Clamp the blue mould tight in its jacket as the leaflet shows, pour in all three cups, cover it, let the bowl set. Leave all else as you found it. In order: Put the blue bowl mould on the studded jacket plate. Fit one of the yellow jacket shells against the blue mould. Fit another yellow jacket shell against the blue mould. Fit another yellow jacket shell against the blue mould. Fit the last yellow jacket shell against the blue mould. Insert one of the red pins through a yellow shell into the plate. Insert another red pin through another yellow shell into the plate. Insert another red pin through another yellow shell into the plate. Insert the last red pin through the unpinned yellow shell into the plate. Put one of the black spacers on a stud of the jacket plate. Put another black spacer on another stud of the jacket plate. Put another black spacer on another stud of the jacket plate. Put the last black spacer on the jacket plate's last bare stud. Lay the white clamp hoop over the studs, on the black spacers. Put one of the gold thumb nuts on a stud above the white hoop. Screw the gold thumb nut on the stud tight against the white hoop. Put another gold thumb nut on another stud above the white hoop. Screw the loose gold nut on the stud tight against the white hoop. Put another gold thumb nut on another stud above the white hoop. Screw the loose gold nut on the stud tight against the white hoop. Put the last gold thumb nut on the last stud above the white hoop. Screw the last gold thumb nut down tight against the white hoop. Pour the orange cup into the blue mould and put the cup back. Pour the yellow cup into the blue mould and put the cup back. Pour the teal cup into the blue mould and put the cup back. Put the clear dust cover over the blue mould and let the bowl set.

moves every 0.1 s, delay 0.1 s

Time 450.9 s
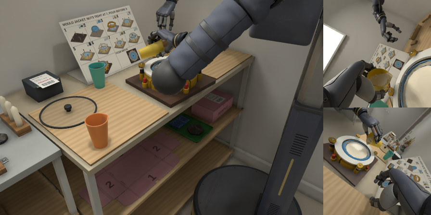C535 R505608584500600500439500421041t514519624i524574625m506575625r490540566l479539560e591555583 L492607515439573531529557423047t516482624i521420625m503421625r487425621l473424609e502584405

hold
L500500500500500500500
L500500500
hold
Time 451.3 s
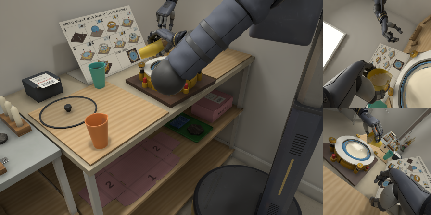C535 R505608584500600500439500421041t514519624i524574625m506575625r490540566l479539560e591555583 L492606515440574531530557423047t516482624i521420625m503421625r487425621l473424609e502583404

L498497499501500495500
L496492499503500488500
L494489498504500484500
L494490498505500482500
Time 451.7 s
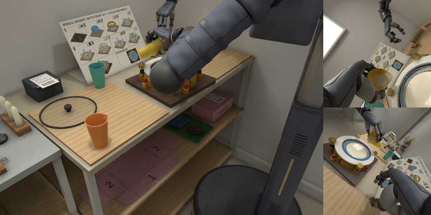C535 R505608584500600500439500421041t514519624i524574625m506575625r490540566l479539560e591555583 L491605515449579533536555425047t516482624i521420625m503421625r487425621l473424609e501582403

L493491498505500481500
L494491499504500482500e490488492
L494494497504498486500e494492493
L494499495505495492500e503501493
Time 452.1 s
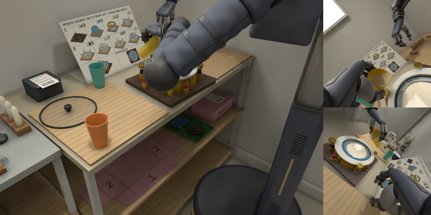C535 R505608584500600500439500421041t514519624i524574625m506575625r490540566l479539560e591555583 L489601514472588539550548428047t516482624i521420625m503421625r487425621l473424609e497578399

L492505492506491496500e510509492
L488506490508487497500e513513492
L486507488509486496500
L485507488509485495500
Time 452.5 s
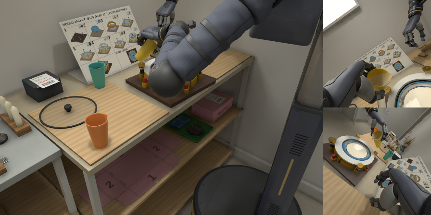C535 R505608584500600500439500421041t514519624i524574625m506575625r490540566l479539560e591555583 L485603511472586543564550442047t516482624i521420625m503421625r487425621l473424609e500580396

L485508488509485495500
L486508488509485495500
L486508488509485495500
L486507488509485496500
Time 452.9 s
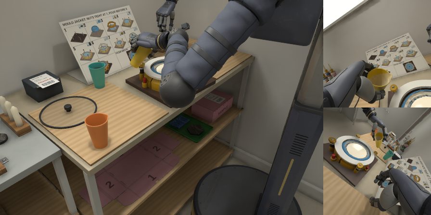C535 R505608584500600500439500421041t514519624i524574625m506575625r490540566l479539560e592555583 L478606506469582548579551465047t516482624i521420625m503421625r487425621l473424609e507586393

L486507488509485496500
L486507488509485495500e512509501
L486507488509485495500e510508502
L485507488509485495500
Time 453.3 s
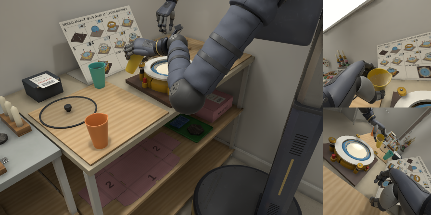C535 R505608584500600500439500421041t514519624i524574625m506575625r490540566l479539560e592555583 L471609501463577552588548491047t516482624i521420625m503421625r487425621l473424609e514591393

L486507489509485495500t501489498m501504499r500500501
L486508489509485495500
L486507489509485495500
L486507488509485495500r500502500
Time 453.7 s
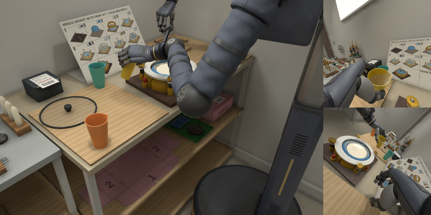C535 R505608584500600500439500421041t514519624i524574625m506575625r490540566l479539560e592555583 L465613496457573553590540518047t516482624i521420625m504421625r487425622l473424609e519595394

L486507488509485496500
L486507488508485496500e506505509
L486507489509485495500e505504510
L486507489509485495500e506504511
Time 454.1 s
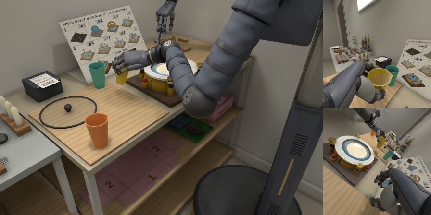C535 R505608584500600500439500421041t514519624i524574625m506575625r490540566l479539560e592555583 L458615491450569552586529543047t517482624i521420625m504421625r487425622l473424609e523598398

L486508489509485495500
L486507489509485495500
L486507489509485495500
L486507489509485495500
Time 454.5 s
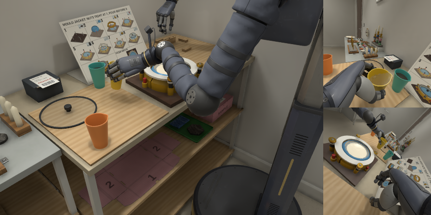C535 R505608584500600500439500421041t514519624i524574625m506575625r490540566l479539560e592555583 L452619486444566550575515564047t517482624i521420625m504421625r487425622l473424609e526600403

L487507490508486495500
L488507491508487495500
L492511494506490497500
L496518496t499490499r500502499e500501503
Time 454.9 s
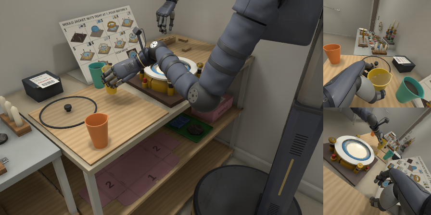C535 R505608584500600500439500421041t514519624i524574625m506575625r490540566l479539560e592555583 L446622481439564546561501579047t517482624i521420625m504421625r487425622l473424609e528601409

L498519498t499495500i500503500m500502500r500501500
L499515499t500501500i500499500m500499500r500499500
L501509500t500501500i500498500m500498500r500498500l500498500
L501504500t501502500i500497500m500497500r500497500l500496500
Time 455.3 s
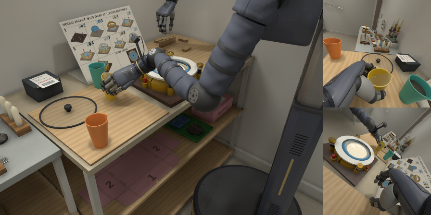C535 R505608584500600500439500421041t514519624i524574625m506575625r490540566l479539560e592555583 L445630481438564546559500580050t517484625i521419625m504420626r487425622l473424609e528602409

Lt500503500i500496500m500496500r500496500l500495500
Lt499510500i500492500m500492500r500487500l500489500
Lt499518500i500485500m500485500r500480500l500485498
Li500488500l500487497
